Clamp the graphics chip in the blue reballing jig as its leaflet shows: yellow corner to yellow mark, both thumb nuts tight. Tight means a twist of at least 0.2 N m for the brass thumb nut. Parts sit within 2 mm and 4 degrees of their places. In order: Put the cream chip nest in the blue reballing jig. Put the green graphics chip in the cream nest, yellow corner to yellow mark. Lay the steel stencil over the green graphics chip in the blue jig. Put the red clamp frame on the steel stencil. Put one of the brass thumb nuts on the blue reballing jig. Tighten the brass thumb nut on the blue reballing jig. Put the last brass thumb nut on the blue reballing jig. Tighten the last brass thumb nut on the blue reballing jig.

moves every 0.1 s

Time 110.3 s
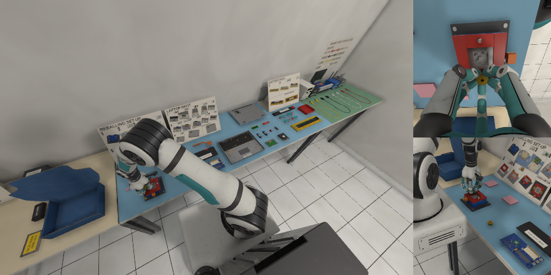C550 R404717327500600500439500421019t500483646i516493646m511514646r489514646l483496646e463573303

R501499500500551500500r515481485
R501498499500551500500i478510485l523505485
R501498500500551500500m485482485
R501498500500551500500
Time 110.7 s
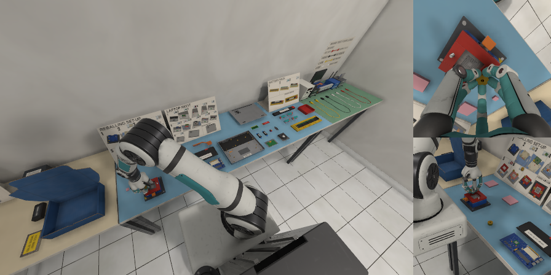C550 R404717327500600500401500488019t500484646i516493646m512514646r490514646l484496646e462573303

R501498500500552501500
R501498500500552501500
R500498500500551500500i478512484l523504485
R500499500500551500500
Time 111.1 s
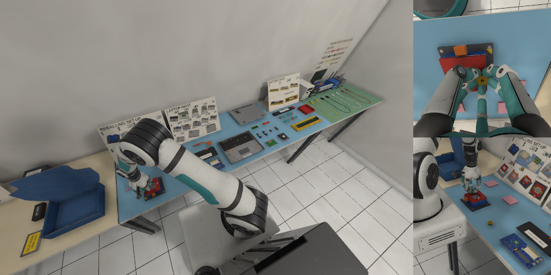C550 R404717327500600500422500562019t500483646i516493646m511513646r490514646l484496646e462573303

R501498500500551501500
R501498500500547501500
R501498500500541500500
R501498501500533500500
